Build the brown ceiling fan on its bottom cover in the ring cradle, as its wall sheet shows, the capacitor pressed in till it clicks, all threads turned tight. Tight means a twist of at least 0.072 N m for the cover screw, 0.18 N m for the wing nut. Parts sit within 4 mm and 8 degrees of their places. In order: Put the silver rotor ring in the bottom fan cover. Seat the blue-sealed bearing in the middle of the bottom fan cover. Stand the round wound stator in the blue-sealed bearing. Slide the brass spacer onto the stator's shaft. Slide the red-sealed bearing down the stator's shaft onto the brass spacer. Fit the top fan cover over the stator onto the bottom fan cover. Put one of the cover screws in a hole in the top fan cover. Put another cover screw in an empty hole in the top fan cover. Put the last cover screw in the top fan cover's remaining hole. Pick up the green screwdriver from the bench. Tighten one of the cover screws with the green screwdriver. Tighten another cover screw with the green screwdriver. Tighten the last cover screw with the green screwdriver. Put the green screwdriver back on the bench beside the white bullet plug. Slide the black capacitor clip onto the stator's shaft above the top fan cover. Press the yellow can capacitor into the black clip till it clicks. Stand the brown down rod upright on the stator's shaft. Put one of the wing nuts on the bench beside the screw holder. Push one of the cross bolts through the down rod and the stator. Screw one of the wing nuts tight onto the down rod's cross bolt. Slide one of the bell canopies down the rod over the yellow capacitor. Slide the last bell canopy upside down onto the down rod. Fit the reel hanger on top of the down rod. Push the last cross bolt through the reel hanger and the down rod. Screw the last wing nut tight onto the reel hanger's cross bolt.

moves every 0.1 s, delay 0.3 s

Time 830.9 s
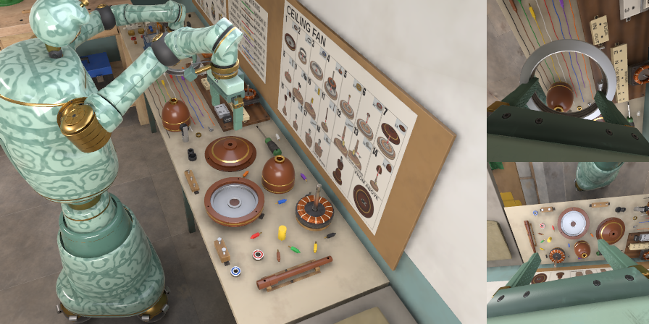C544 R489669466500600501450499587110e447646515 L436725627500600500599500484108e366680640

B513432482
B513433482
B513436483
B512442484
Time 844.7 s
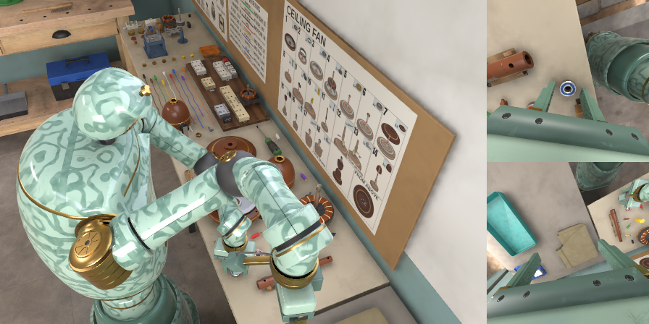C544 R517669334500600501487499599110e496646395 L493773418500600500401500515048e470729485

L500503500
L500503500
L500503500
L500500500
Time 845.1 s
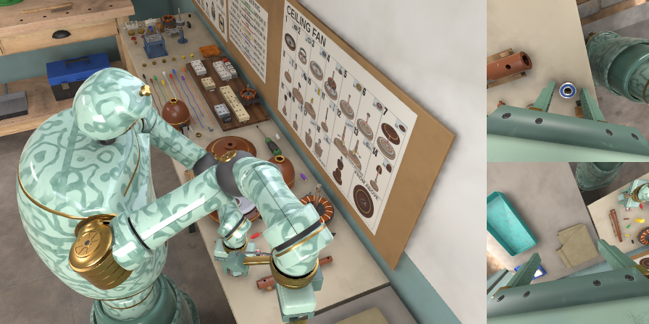C544 R517669334500600501487499599110e496646395 L493774418500600500401500515048e469730485

hold
hold
hold
hold
hold
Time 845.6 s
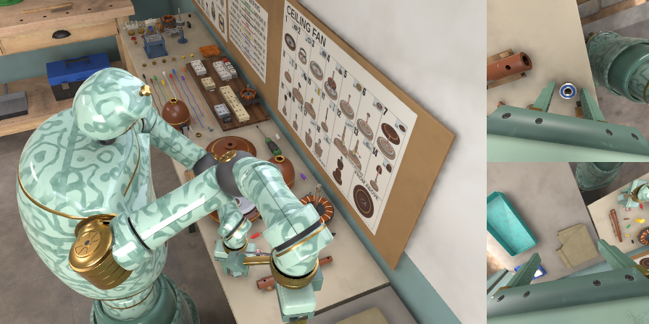C544 R517669334500600501487499599110e496646395 L493774418500600500401500515048e469730485

L499497500
L499495500
L500495500
hold
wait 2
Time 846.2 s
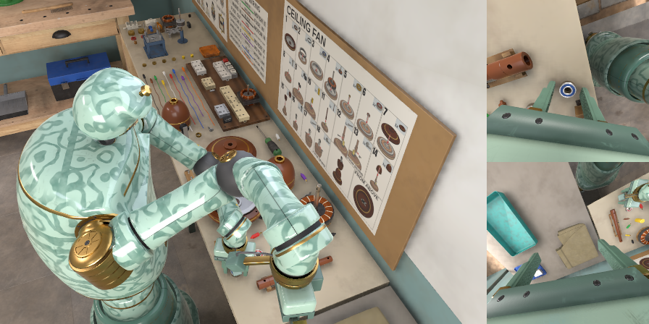C544 R517669334500600501487499599110e496646395 L493773418500600500401500515048e470730485

L499500500500500500460
L499500500500500500460
L500500500500500500460
L500500500500500500490
L500500500500500500490
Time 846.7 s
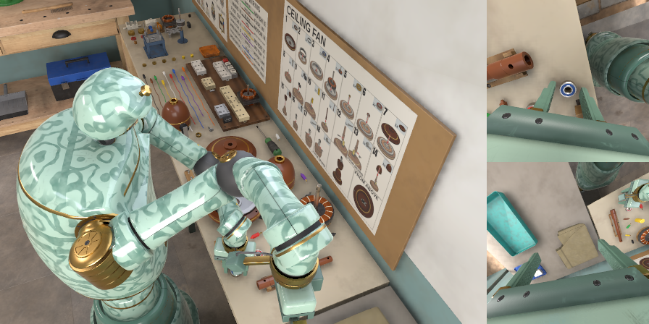C544 R517669334500600501487499599110e496646395 L493773418500600500401500515031e470729485

L499500500500500500490
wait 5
L500488501
L500476502500499500500
L500464509500497500500
L499461520500494501500
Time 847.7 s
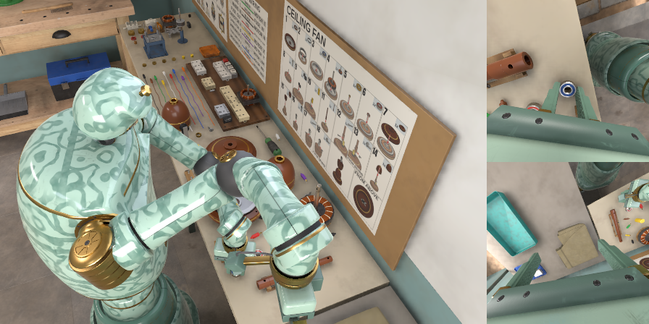C544 R517669334500600501487499599110e496646395 L493773418500600500401500515031e470729485

L498468539500488501500
L498479555501483501500e504482554
L498490564501480501500e492489560
L498497566501479501500e483492561
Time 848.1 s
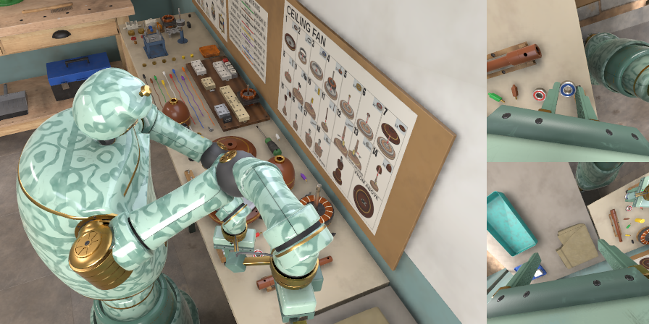C544 R517669333500600501487499599110e496646395 L493760422501600499401501511031e476721490

L497500566501479501500e476492560
L497500565501479501500e470493557
L498502560501481501500
L498504553501483500500
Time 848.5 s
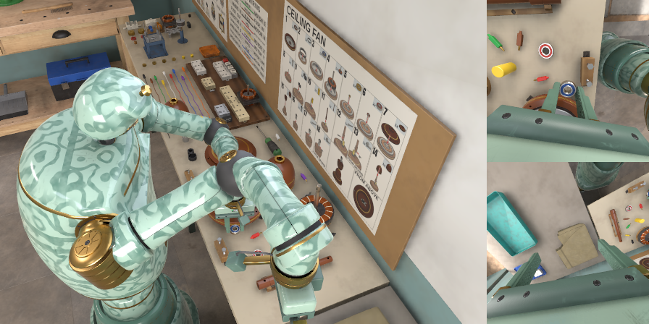C544 R517669334500600501487499599110e496646395 L492755446501600499401500484031e474716514

L498506541501487500500
L499507530500491500500
L500509518500494500500
L500510510
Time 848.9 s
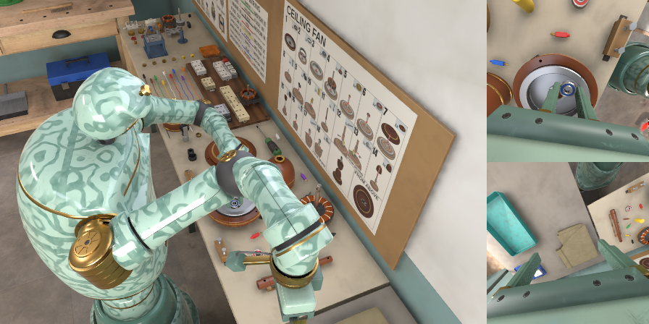C544 R517669334500600501487499599110e496646395 L491755471500600500409500458031e461714535

L500506504501498500500
L499502502
hold
hold
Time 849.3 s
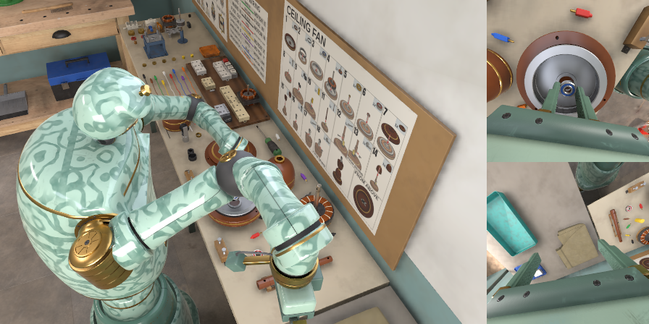C544 R517669334500600501487499599110e496646395 L491759479500600500414500449031e454714541

hold
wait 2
L500505500499501500500
L500510501
L499511501
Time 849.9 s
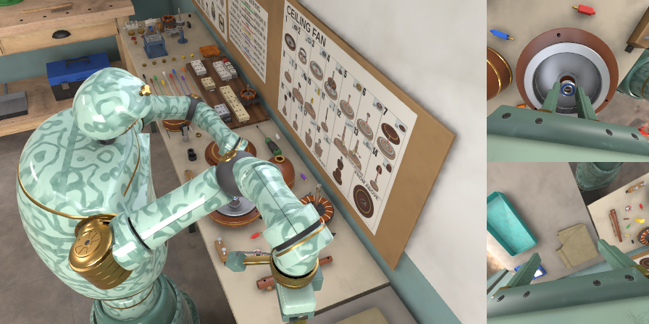C544 R517669334500600501487499599110e496646395 L491760480500600501414500449031e454714541

L500509500500500499500
hold
hold
L499499500
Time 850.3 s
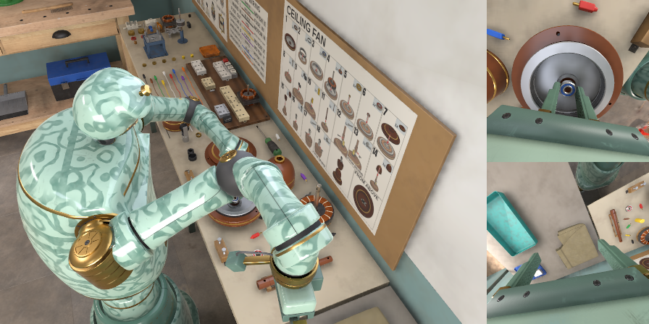C544 R517669334500600501487499599110e496646395 L491763480500600500414500449031e452716541

L499500500
hold
L500501500
L500502500
L500502500
L499502500
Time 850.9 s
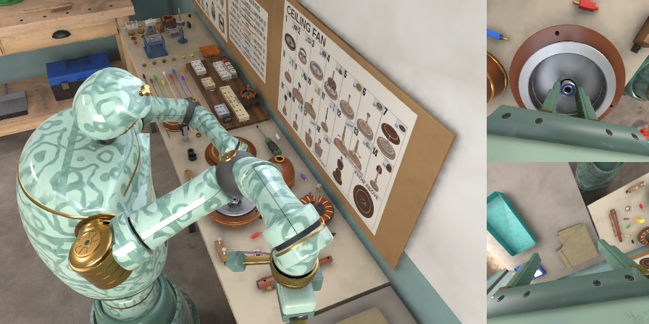C544 R517669334500600501487499599110e496646395 L491764480500600500414500449031e451717540

L499503500
L499503500
L500502500
L500502500
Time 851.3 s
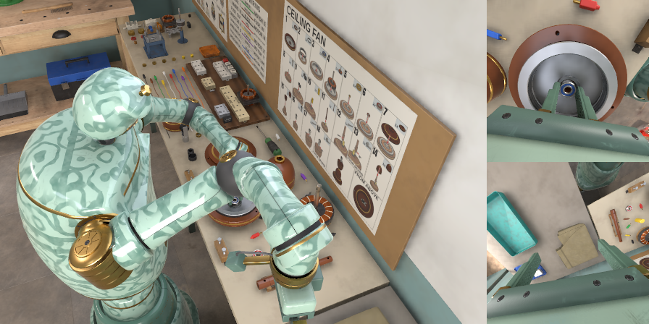C544 R517669334500600501487499599110e496646395 L491765480500600500414500449031e451718540

L500503500
L499503500
L500500500
hold
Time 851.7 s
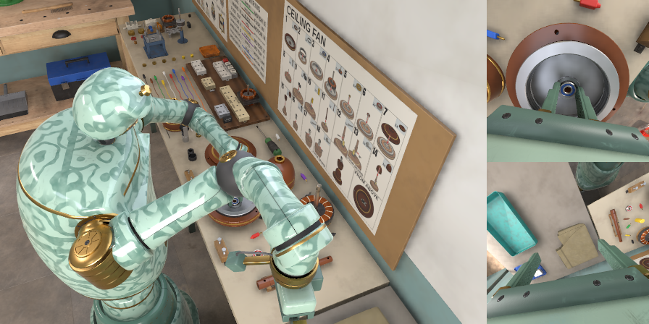C544 R517669334500600501487499599110e496646395 L491767480500600500414500449031e450719540

hold
L499500500
hold
hold
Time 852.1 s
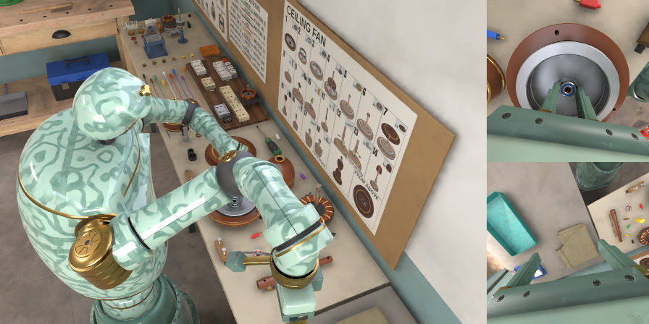C544 R517669334500600501487499599110e496646395 L491767480500600500414500450031e450719540

L500500500500500500512
hold
hold
hold
hold
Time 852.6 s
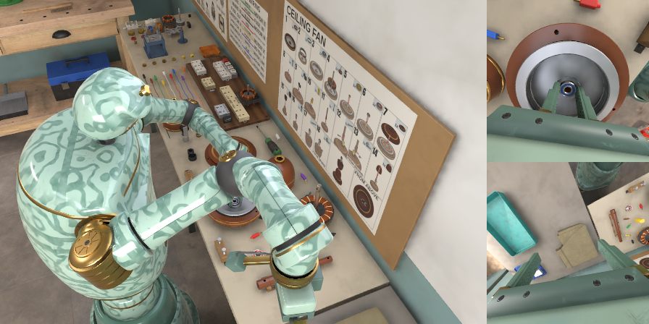C544 R517669334500600501487499599110e496646395 L491767480500600500414500450031e450719540

hold
L499488500500500500503
L500475500
L502460500500498501500
L505451499500494501500
L518448497500480501500
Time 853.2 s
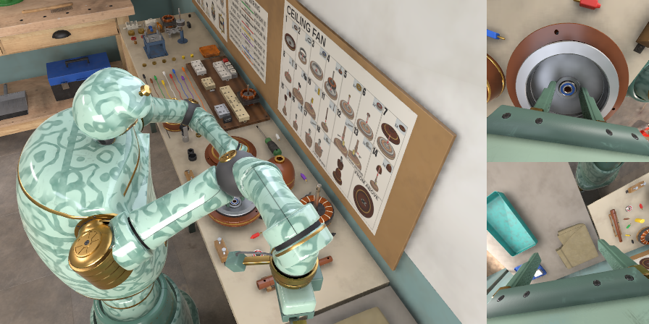C544 R517669334500600501487499599110e496646395 L491765480500600500414500449045e451718540

L532453495500465501500
L543466493501453501500
L547480491501448500500
L549489491500446500500
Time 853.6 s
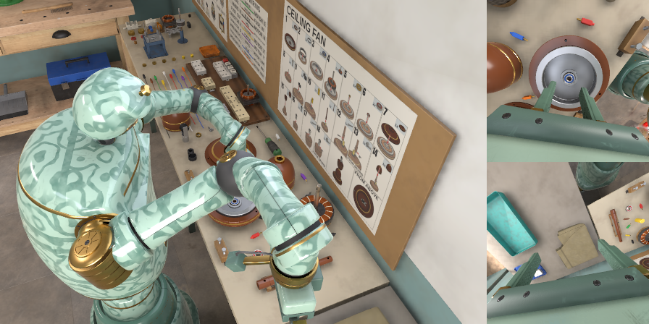C544 R517669334500600501487499599110e496646395 L494746480500600500421500439045e460705542

L550492492500446500500e524486475
L550493492500446500500
L549493491501446499500
L550494491501445499500
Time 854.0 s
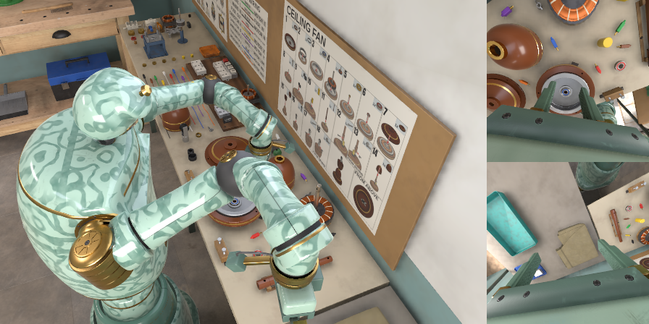C544 R517669334500600501487499599110e496646395 L513736477499600500481500402045e472692535

L549494491501446499500
L546494492500450499500
L541494493500456498500
L532496495501465498500
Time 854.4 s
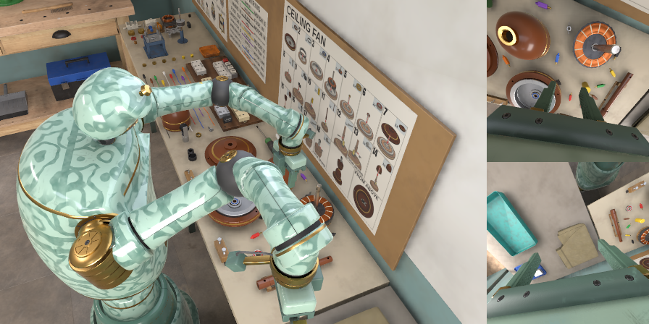C544 R517669334500600501487499599110e496646395 L534733473498600500556501417045e482685522

L523498496501473499500
L517498497500481499500
L512499498500487499500
L506500499
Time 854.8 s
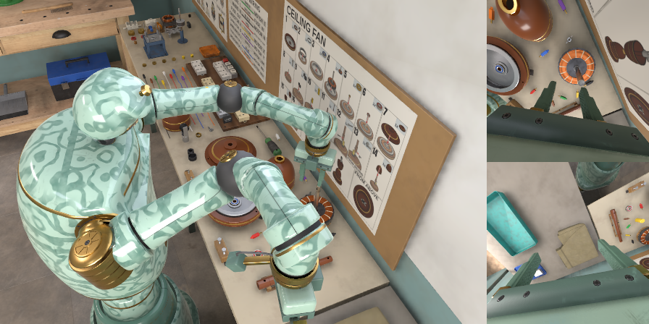C544 R517669334500600501487499599110e496646395 L551731471499600500594501467045e489680507

L502500500500498499500
hold
L499500500500500500500
hold
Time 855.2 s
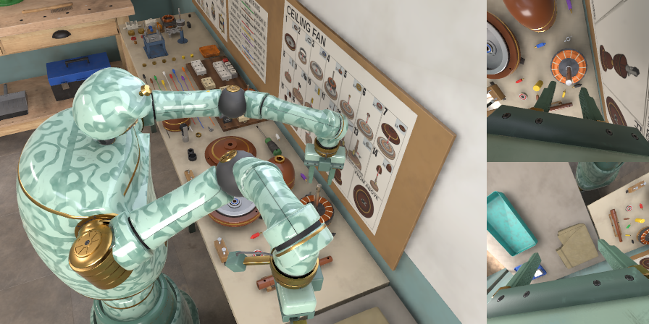C544 R517669334500600501487499599110e496646395 L556731470499600500599501487045e490678499

hold
hold
L500510501
L500520501
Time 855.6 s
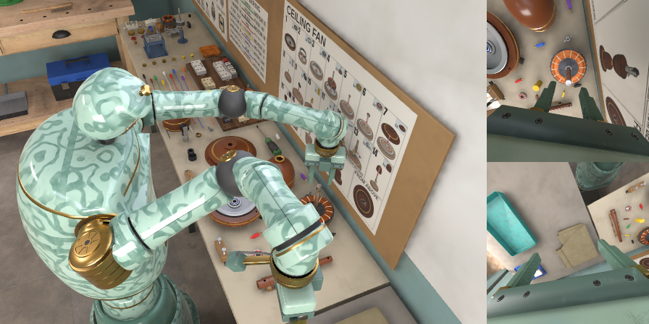C544 R517669334500600501487499599110e496646395 L556731470500600500599500487045e490679499

L500527501
L500526501
L499523501
L499517501
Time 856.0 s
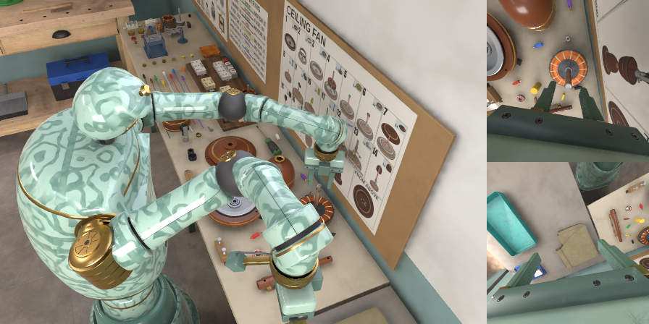C544 R517669334500600501487499599110e496646395 L556736470499600500599501487045e490681499

L499513500
L500509500
L500505500
hold
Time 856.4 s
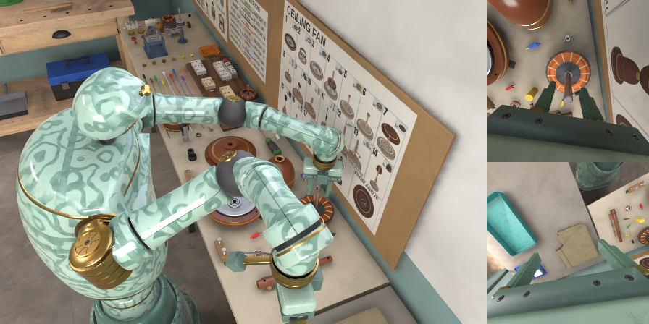C544 R517669334500600501487499599110e496646395 L556746470499600500599501487045e490687498

L499499500
L499499500
hold
L500499500500500500460
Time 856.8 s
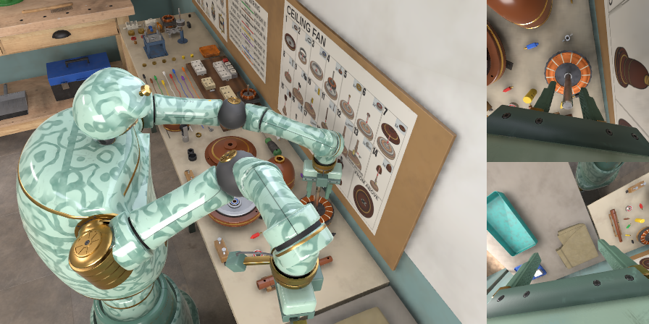C544 R517669334500600501487499599110e496646395 L556747470499600500599501487045e490687498

L500499500500500500460
L499499500500500500470
hold
hold
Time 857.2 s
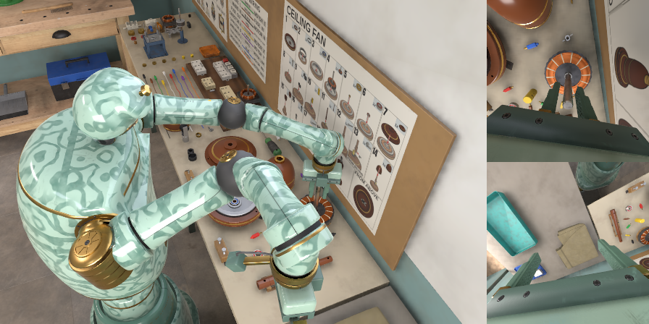C544 R517669334500600501487499599110e496646395 L556747470499600500599501487016e490687498

hold
L499488500
L498476500
L489462501
L475458503500500498500
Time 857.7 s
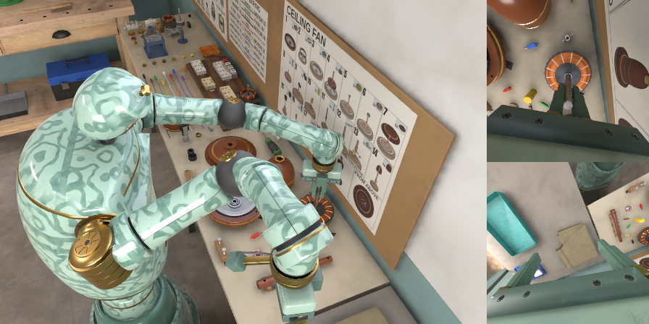C544 R517669334500600501487499599110e496646395 L556747470500600500599500487015e490687498

L456462507e486482555
L442475509e479485559
L434486510e475490555
L433490510e473492549
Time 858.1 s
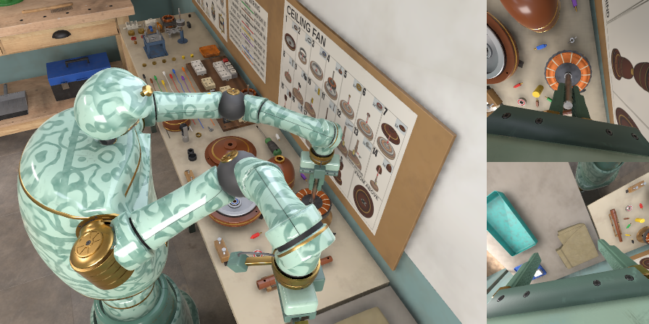C544 R517669333500600501487499599110e496646395 L552737471499600500599501487015e489683506

L433492510e472492543
L434492510e472491537
L439492509e473491532
L446492507e477493525
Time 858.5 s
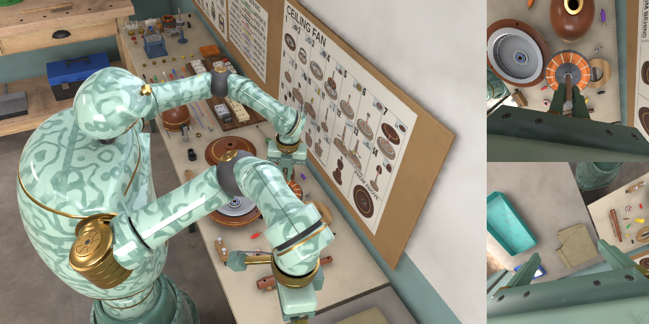C544 R517669334500600501487499599110e496646395 L527731475500600501599500487015e479679529

L458493505e481494519
L468494504e485495514
L477494503e490495508
L483494502e493496506
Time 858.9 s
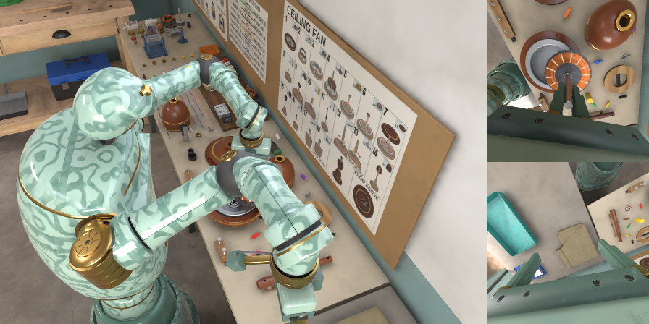C544 R517669334500600501487499599110e496646395 L502730479500600500599500487015e468677543

L492494501e497497502
L497495500e498497502
Le500497500
hold
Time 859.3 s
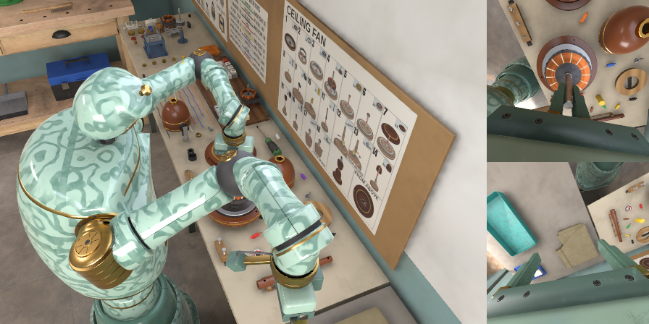C544 R517669334500600501487499599110e496646395 L491730480500600500599500487015e463676547

hold
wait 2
L500501498
L500507497
L500509498
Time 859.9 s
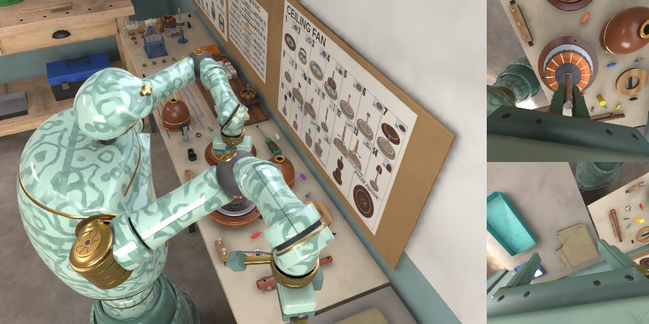C544 R517669334500600501487499599110e496646395 L491730481500600500599500487015e463676547

L499505499
L499500500
L499497500
hold
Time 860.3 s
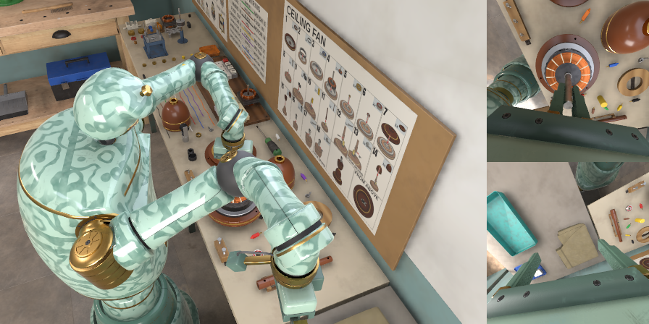C544 R517669334500600501487499599110e496646395 L491734480500600500599500487015e463678547

hold
L499497500
L499499500
L499500499
L499501499
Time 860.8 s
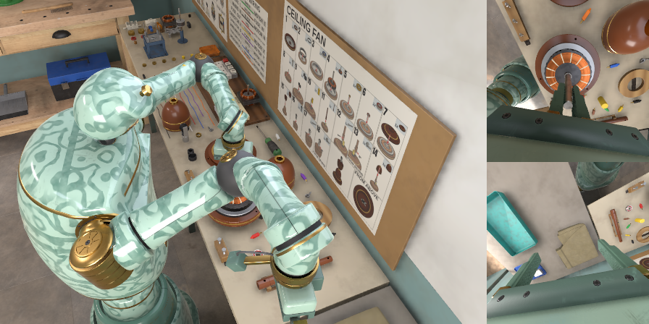C544 R517669334500600501487499599110e496646395 L491735480500600500599500487015e463679547

L499501499
L499501500
L499501500
L499501500
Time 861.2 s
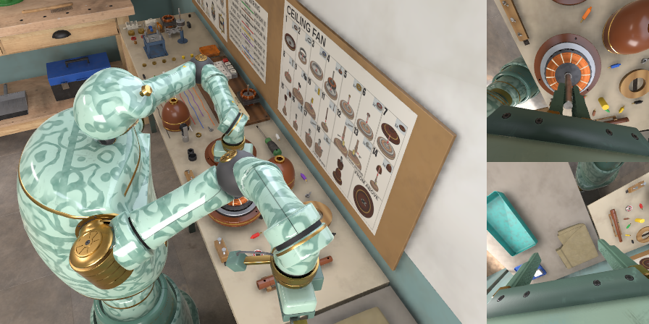C544 R517669334500600501487499599110e496646395 L491737480500600500599500487015e463680546

L499501500
L499500500
L498500500
L499501499
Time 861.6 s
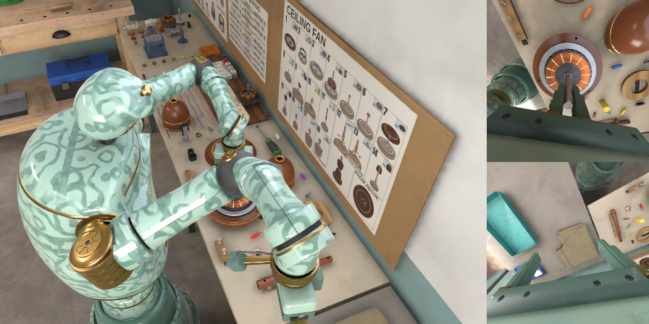C544 R517669334500600501487499599110e496646395 L491740480500600500599500487015e463682546

L499501499
L499501500
L499501500
L499501500
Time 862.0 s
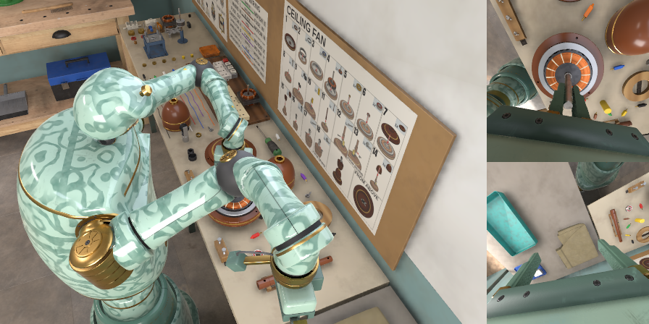C544 R517669334500600501487499599110e496646395 L491742480500600500599500487015e463683546

L499495500
hold
hold
hold
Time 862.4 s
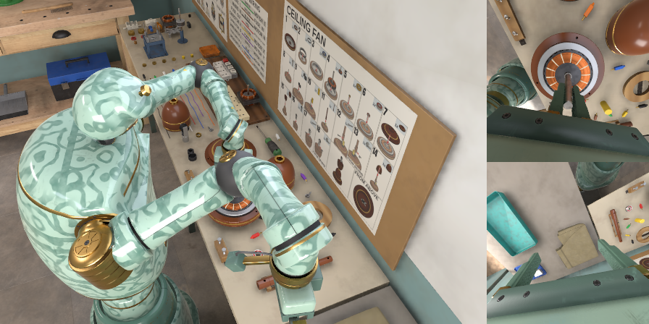C544 R516669334500600501487499599110e496646395 L491743480500600500599500487015e463684546

hold
hold
L500496499500500500521
L499499499
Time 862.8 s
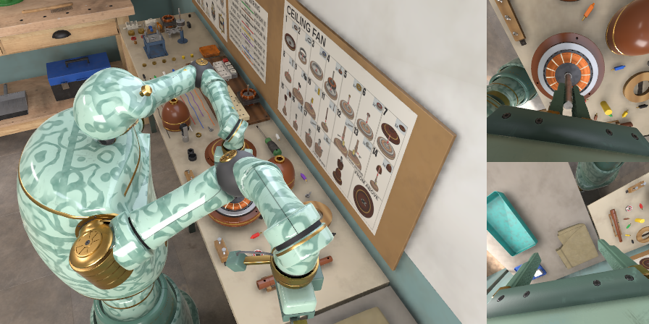C544 R517669334500600501487499599110e496646395 L491743480500600500599500487015e463684546

hold
hold
hold
hold
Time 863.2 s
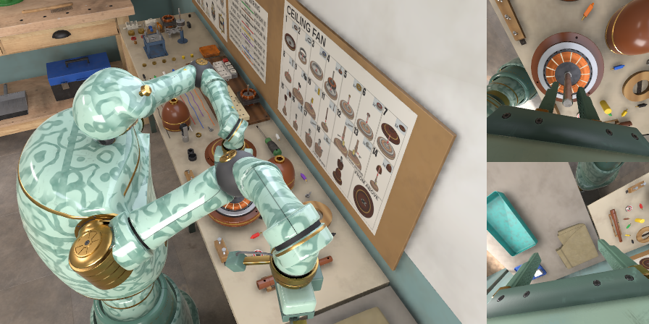C544 R517669334500600501487499599110e496646395 L491742480500600500599500487036e463684546

hold
L500488500500499500510
L500475501
L498463505501499501500
L494460512502496502500
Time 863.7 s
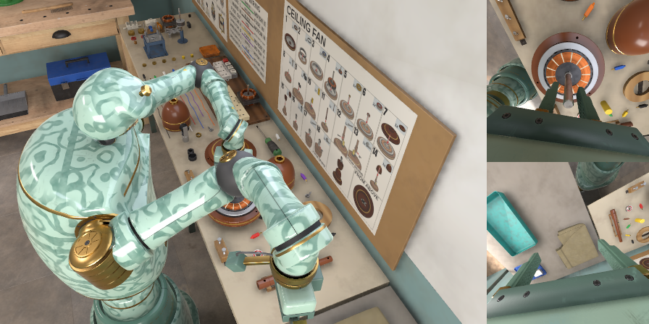C544 R517669334500600501487499599110e496646395 L491742480500600500599500487036e463684546

L488478532505490504500
L480502551507484506500
L476518560508481507500
L475524561509481507500
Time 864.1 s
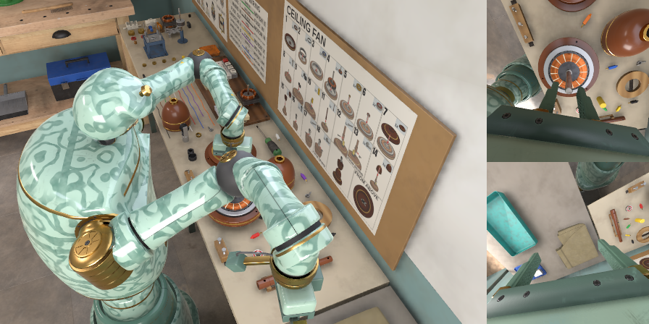C544 R517669333500600501487499599110e496646395 L490728483499600501600501492036e459673550

L476527560510481507500
L476527559510481507500
L476527560510481506500
L476527560510482505500
